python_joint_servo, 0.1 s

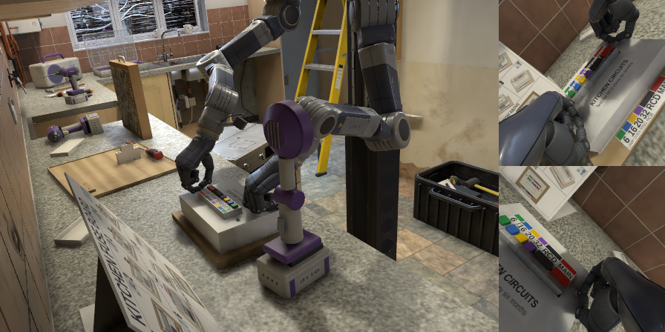R joints -8 65 -83 57 32 -61 63, 572 121 975, 0 0 -100, 98 22 0, 0, tips 16 40 104, 19 53 108, 7 45 69, -10 41 62, -22 41 56. L joints 58 23 -40 91 36 -77 -34, 499 322 970, 1 0 -100, -94 33 -1, 0, tips 18 -41 104, 19 -53 104, 7 -44 69, -10 -41 62, -21 -40 56. Torso joints 728. Base. Camera 868 1017 1402, -41 -83 -37, -87 48 -10
right.servo_j([-0.133, 1.132, -1.454, 0.988, 0.566, -1.070, 1.096])
right.gripper.move(0.000)
right.move_thumb(0.016, 0.040, 0.104)
right.move_index(0.019, 0.053, 0.108)
right.move_middle(0.007, 0.045, 0.069)
right.move_ring(-0.010, 0.041, 0.062)
right.move_little(-0.022, 0.041, 0.056)
left.servo_j([1.015, 0.398, -0.693, 1.583, 0.633, -1.342, -0.595])
left.gripper.move(0.000)
left.move_thumb(0.018, -0.041, 0.104)
left.move_index(0.019, -0.053, 0.104)
left.move_middle(0.007, -0.044, 0.069)
left.move_ring(-0.010, -0.041, 0.062)
left.move_little(-0.021, -0.040, 0.056)
torso.move(0.728)
base.move(0.000, 0.000, 0.000)

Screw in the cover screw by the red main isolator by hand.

right.servo_j([-0.144, 1.133, -1.453, 0.985, 0.568, -1.068, 1.098])
right.move_thumb(0.019, 0.035, 0.105)
right.move_index(0.018, 0.058, 0.109)
left.servo_j([1.015, 0.391, -0.696, 1.567, 0.628, -1.333, -0.605])
left.move_thumb(0.018, -0.039, 0.106)
left.move_index(0.018, -0.055, 0.107)
left.move_ring(-0.010, -0.041, 0.061)
